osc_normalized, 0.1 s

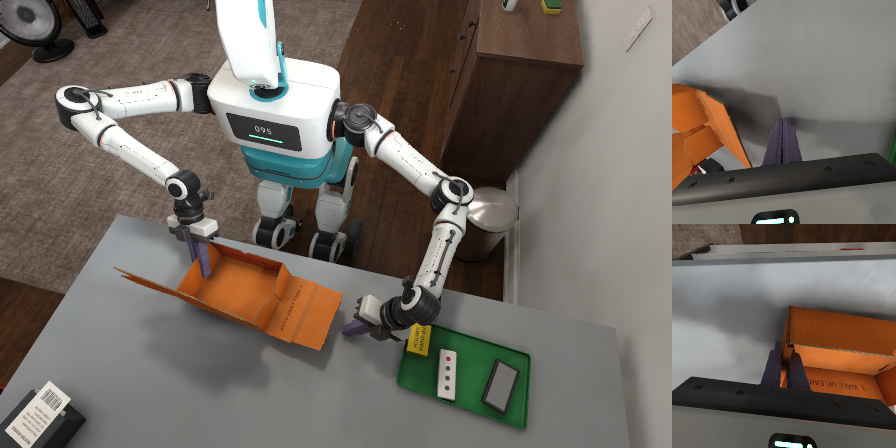R 498 -83 34, 51 13 -85, 9 98 20, 9. L 538 346 24, 16 -53 -83, 7 85 -53, 0. Base. Camera 731 399 934, -46 -17 -87, -29 96 -3

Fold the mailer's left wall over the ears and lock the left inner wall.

[0.000, 0.000, 0.000, 0.000, 0.000, 0.000, 1.00, -0.009, -0.114, -0.001, -0.012, 0.000, -0.002, 0.92, 0.000, 0.000, 0.000]
